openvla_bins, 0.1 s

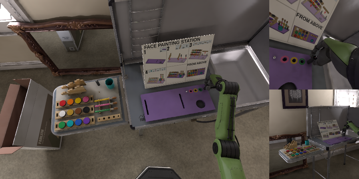R 460 -23 919, 2 40 91, 20 -90 39, 0, tips 5 38 124, 26 56 124, 6 45 70, -10 42 62. Base. Camera 1691, -2 -41 -91

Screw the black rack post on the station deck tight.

128 128 128 128 128 128 1 128 128 128 128 128 128 128 128 128 128 128 128 128 128 128
